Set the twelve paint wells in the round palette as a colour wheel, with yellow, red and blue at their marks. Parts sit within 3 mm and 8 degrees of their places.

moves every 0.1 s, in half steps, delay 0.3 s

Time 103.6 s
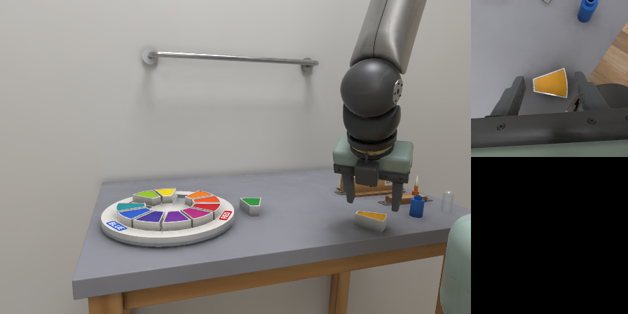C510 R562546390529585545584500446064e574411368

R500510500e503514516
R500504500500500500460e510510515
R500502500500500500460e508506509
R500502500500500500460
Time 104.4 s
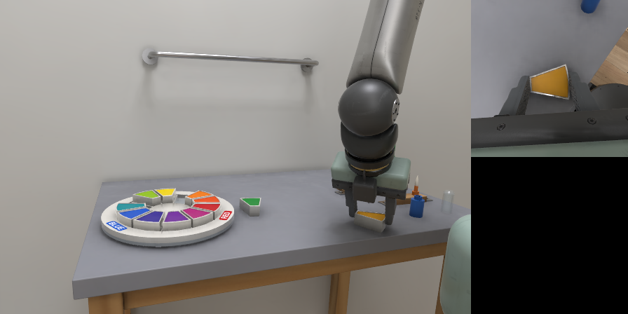C510 R561552390529585545584500446050e573417374

R496464501500496500500
R486454502500490500500
R464452508500478500500
R438456515500462500500
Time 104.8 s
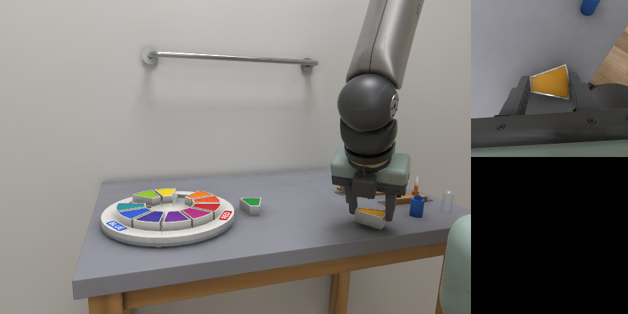C510 R561550390529585544584499446050e574415372

R417466521500448500500
R401476524500440500500
R394482525500436503500
R392486523500434503500
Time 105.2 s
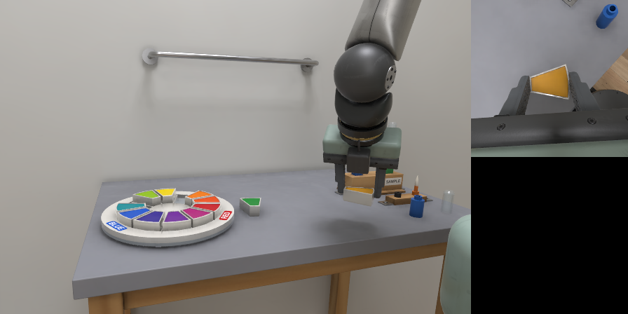C510 R553540391521585549592499462050e577406363

R394490522500432500500
R392494523500434500500
R394500525500434503500
R395506524500434503500
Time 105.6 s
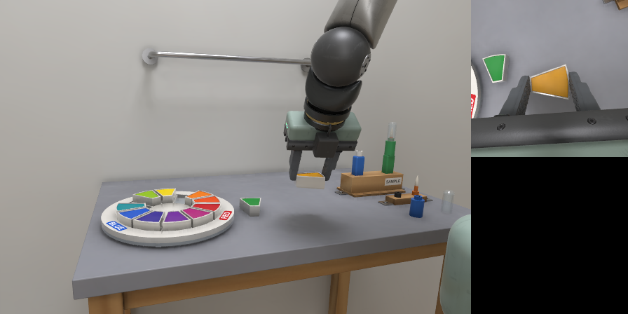C510 R531535397496585553600500509050e576405361

R395510524499434501500
R394512522500434500500
R397518522500434500500
R401524521499438501500
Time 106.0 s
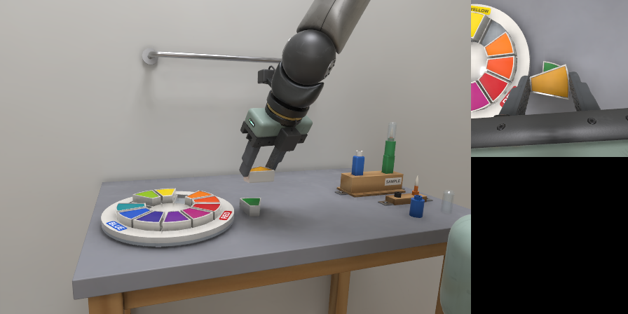C510 R507535402470585544582500557050e573410366

R412524519499446501500
R427520517501456501500
R454516511501470501500
R480512507500486500500
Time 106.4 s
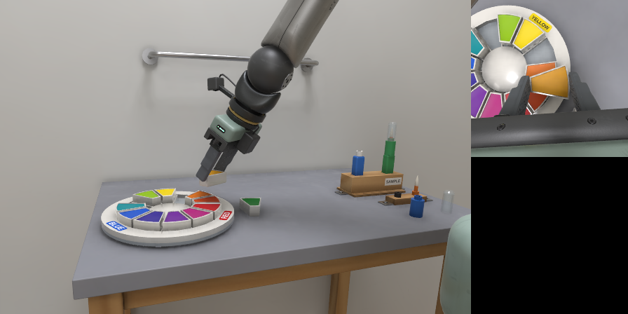C510 R484539407453585523545500589050e559417367

R491504502500496500500
hold
hold
R501506499
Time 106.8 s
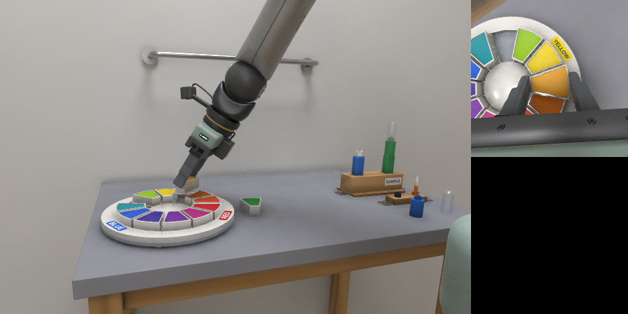C510 R473543410449585512522500598050e548424366

R501512499
R500518500
R500522500
R500520500
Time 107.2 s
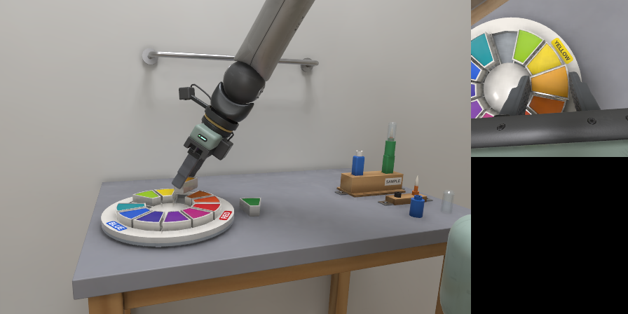C510 R473543410449585512522500598050e548424366

R501516501
R500512500
R499508499
R500504500
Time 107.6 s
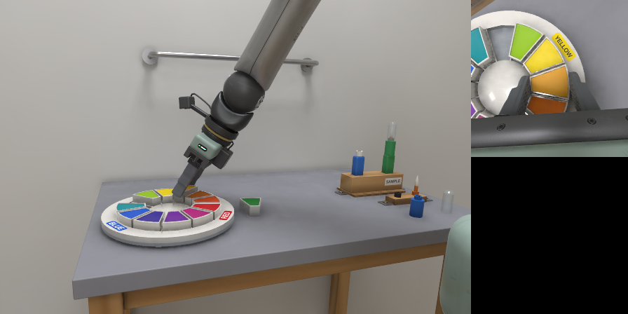C510 R473548410449585512522500598050e549427370

hold
hold
R501504501500500500514
hold
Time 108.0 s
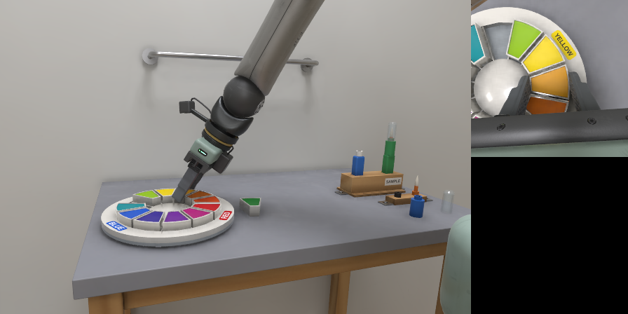C510 R473549410448585512522500598050e549428371

hold
hold
R499494499
R499486499
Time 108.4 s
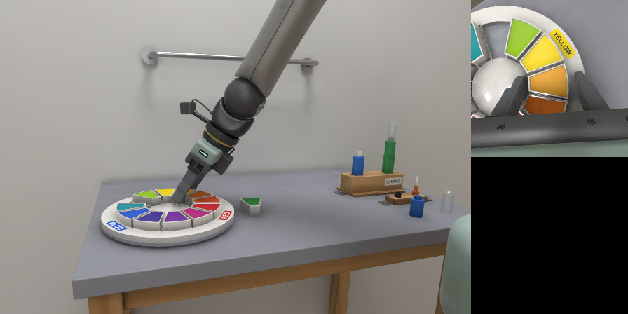C510 R473550410448585511522500598064e550429372

R503478497500498500500
R510470499
R530464498500492497500
R559464491499482496500
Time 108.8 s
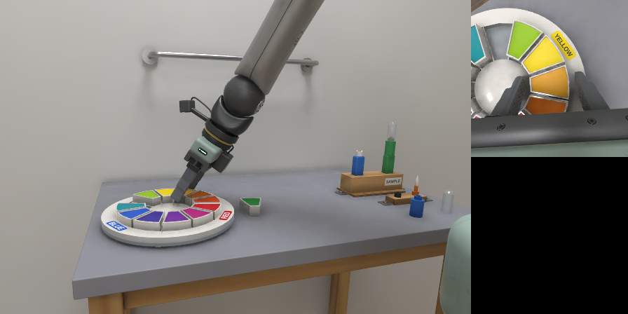C510 R473548410448585511522500598064e549428371

R586476488499476493500
R607494485499470493500
R607510482499468493500
R597520486499472493500
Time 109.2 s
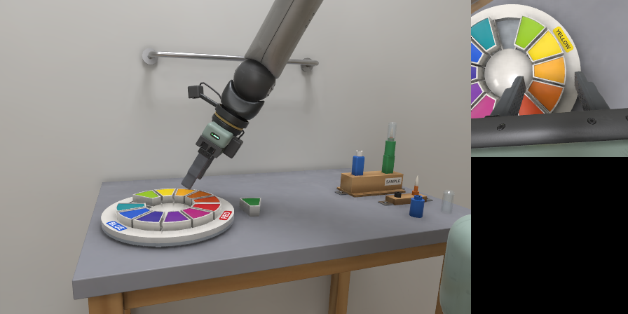C510 R480541409449586508515500599064e553421367

R567522488499480493500
R539516495499488496500
R517510498
hold
